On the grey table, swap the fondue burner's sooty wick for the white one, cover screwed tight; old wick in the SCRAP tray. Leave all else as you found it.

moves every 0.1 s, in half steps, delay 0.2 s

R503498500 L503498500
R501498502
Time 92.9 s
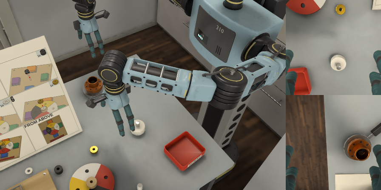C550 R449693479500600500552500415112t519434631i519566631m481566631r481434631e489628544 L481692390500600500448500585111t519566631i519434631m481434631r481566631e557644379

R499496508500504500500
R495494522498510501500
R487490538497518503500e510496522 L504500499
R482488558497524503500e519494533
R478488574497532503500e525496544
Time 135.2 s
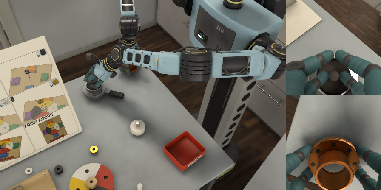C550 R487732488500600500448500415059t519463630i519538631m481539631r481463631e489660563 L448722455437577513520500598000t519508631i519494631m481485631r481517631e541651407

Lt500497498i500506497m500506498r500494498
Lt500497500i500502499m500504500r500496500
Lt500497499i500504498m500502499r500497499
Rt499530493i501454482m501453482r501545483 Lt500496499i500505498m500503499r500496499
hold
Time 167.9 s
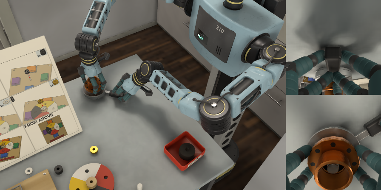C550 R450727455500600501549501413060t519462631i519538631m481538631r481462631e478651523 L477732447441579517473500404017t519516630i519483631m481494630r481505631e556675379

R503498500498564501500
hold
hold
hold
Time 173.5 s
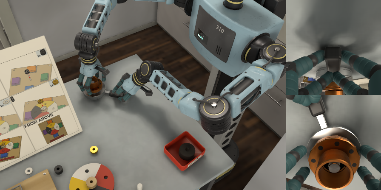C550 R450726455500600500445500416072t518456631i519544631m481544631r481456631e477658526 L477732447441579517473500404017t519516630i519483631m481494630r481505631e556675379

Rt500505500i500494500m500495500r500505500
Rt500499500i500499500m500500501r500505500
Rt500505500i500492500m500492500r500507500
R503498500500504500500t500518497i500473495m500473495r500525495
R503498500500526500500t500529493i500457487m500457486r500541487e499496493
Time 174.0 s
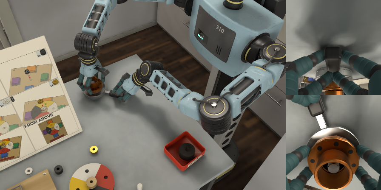C550 R450727455500600500445500416065t518459631i519540631m481540631r481461631e477658525 L477732447441579517473500404017t519516630i519483631m481494630r481505631e556675379

R503500500500554500500t500532491i500453482m500453482r500546482
R503498500500590500500t500531492m500454483r500545483
R503498500500616500500
R503498500500632500500e501492494
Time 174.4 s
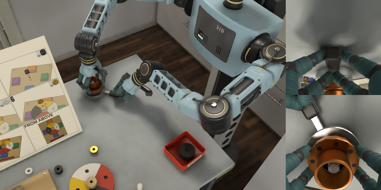C550 R450727455500600500426500433059t519462630i519538631m481538631r481463631e477657525 L477732447441579517473500404017t519516630i519483631m481494630r481505631e556675379

R503498500500638500500
R502498499500640500500
R502498499500640500500
R502498499500640500500
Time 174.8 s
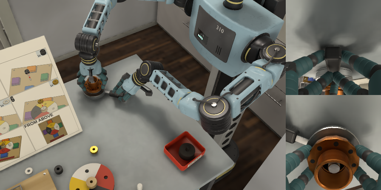C550 R450727455499600500400499503059t519462630i519537631m481537631r481463631e477656525 L477732447441579517473500404017t519516630i519483631m481494630r481505631e556675379

R503498500499640498500
R503498500499642498500e501492494
R503498500500642500500
R503498500500642500500
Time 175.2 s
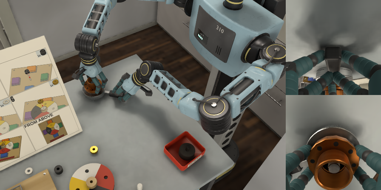C550 R450727455500600500433500574059t519462630i519537631m481537631r481463631e477656525 L477732447441579517473500404017t519516630i519483631m481494630r481505631e556675379

R503498500500640500500
R501498502498640501500 Lt500488496i501519492m500517490r500482490
R501498502498640501500 Lt500486494i501523489m500521487r500478486
R501498502498640501500 Lt500483493i501526487m500524485r500475484
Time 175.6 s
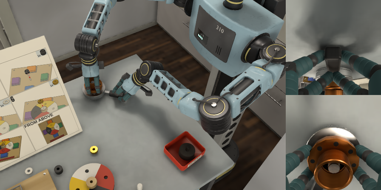C550 R450727455500600500507500600059t519462630i519537631m481537631r481463631e477655524 L477732447441579517473500404017t519516630i519483631m481494630r481505631e556675379

R503498500500642500500e502492496 Lt500481491i501530484m500527481r500472480
R502498499500642500500 Lt500479489i501533481m500530478r500469477
R502498499500642500500 Lt500477488i500535478m500533475r500467474
R502498499498640501500
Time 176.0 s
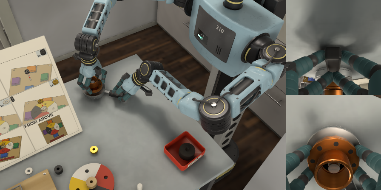C550 R450727455500600500577500564059t519462630i519538631m481537631r481463631e477654524 L477732447441579517473500404016t519516630i519483630m481495630r481504630e556675379

R503498500498640501500
R503498500500640500500e501490492
R503498500500640500500
R503498500500640500500
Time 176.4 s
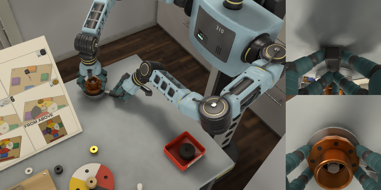C550 R450727455500600500599500489059t519462630i519538631m481537631r481463631e477653524 L477732447441579517473500404016t519516630i519483630m481495630r481504630e556675379

R503498500501638502500 Lt500480491i500532482m500529479r500469478
R503498500501624502500 Lt500477488i500535478m500532475r500467474
R503498500501602502500t499529493i501454482m501454483r501545483
R503498500500566500500i501454482m501454482r501545483 Lt500482493i501529485m500526483r500473482
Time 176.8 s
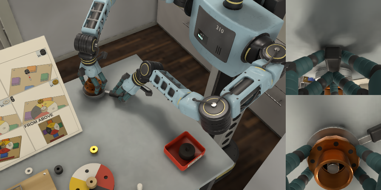C550 R450727455500600500563500423059t519462630i519538631m481537631r481463631e477651523 L477732447441579517473500404016t519516630i519483630m481495630r481504630e556675379

R503498500500534500500i501454482m501454482r501545483 Lt500487495i501522490m500520488r500479487
Ri501454482m501454483r501545484 Lt500491497i501517493m500515492r500484491
Ri501454482m501454483r501545484
Ri501454482m501454482r501545483
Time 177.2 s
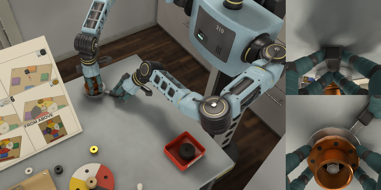C550 R450727455500600500538500408059t519462630i519537631m481537631r481463631e478651523 L477732447441579517473500404017t519517630i519483630m481494630r481505630e556675379

Ri502454482m502454482r502545483 Lt500489496i501516493
Rt499515498i501475495m501475495r501524495
Rt500500501i500499500m500500501r500500501
R504496499t500498500i500502500m500502500r500498500
